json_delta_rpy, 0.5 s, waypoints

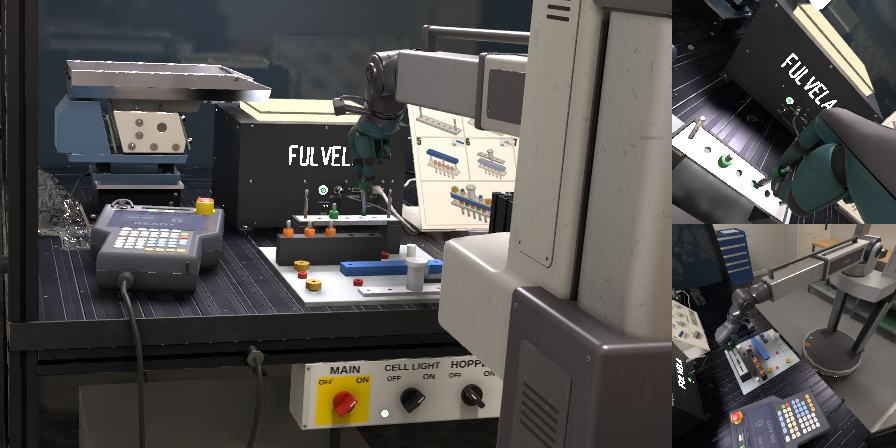R 898 45 132, 0 -7 -100, 100 -1 0, 0, tips 12 39 121, 16 63 122, 7 33 70, -8 29 64, -17 31 56. Base. Camera -886 638 509, 93 -29 -23, -28 -96 6

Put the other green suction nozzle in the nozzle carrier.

{"arm": {"position": {"x": 0.2, "y": 3.6, "z": 0.0}, "rotation": {"roll": 1.5, "pitch": -1.7, "yaw": 0.0}, "thumb": {"thumb_x": 7.8, "thumb_y": 32.1, "thumb_z": -18.1}, "index": {"index_x": 6.9, "index_y": -35.4, "index_z": -14.9}, "middle": {"middle_x": 0.0, "middle_y": 0.2, "middle_z": -0.6}, "ring": {"ring_x": -0.2, "ring_y": 0.3, "ring_z": -1.2}, "little": {"little_x": 0.2, "little_y": -0.4, "little_z": 1.6}}, "base": {"forward": 0.1, "left": 0.2, "turn_left": 0.0}}
